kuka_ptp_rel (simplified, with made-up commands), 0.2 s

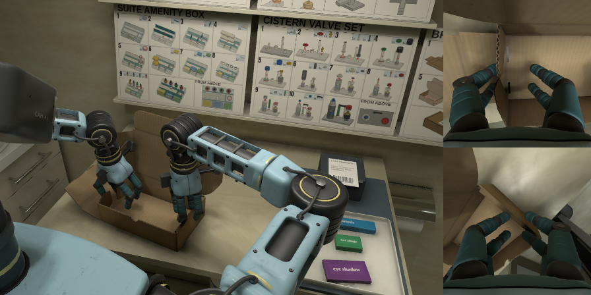R joints 90 28 -87 95 -91 92 35, 474 -67 79, 3 0 -100, -84 -54 -2, 22, tips 18 -19 131, 19 19 131, -19 15 130, -19 -19 131. L joints 110 32 -120 94 -78 64 -45, 523 124 41, 12 -6 -99, -21 -98 4, 46, tips 19 28 131, 19 -35 131, -19 -43 131, -19 27 131. Torso joints 653. Base. Camera -146 -289 690, 82 18 -55, 24 -97 2

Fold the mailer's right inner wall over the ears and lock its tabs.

R: GRIP(33.2)
R: SET_middle({middle_x 0.0, middle_y 1.9, middle_z -0.1})
L: PTP_REL {A1 0.04, A2 0.00, A3 0.05, A4 0.05, A5 0.00, A6 0.06, A7 0.06}
L: GRIP(45.4)
L: SET_middle({middle_x 0.0, middle_y 3.5, middle_z 0.0})
